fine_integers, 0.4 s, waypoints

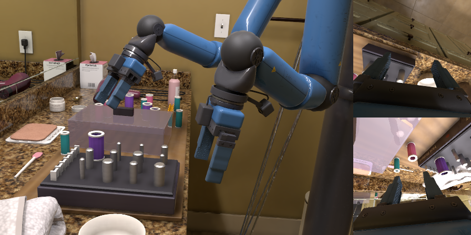R 571 173 165, 43 40 -81, -68 74 0, 50. L 314 409 114, 19 4 -98, -20 98 0, 94. Base. Camera 356 1045 399, 4 -96 -29, -100 -6 6
57092,17294,16462,-9193,23665,3001,5038,31383,40895,11401,-2952,29296,253,9400,0,0,0

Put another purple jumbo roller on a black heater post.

57943,2260,15226,-7343,24235,2407,5038,31367,40910,11401,-2954,29295,262,9400,3,11,0
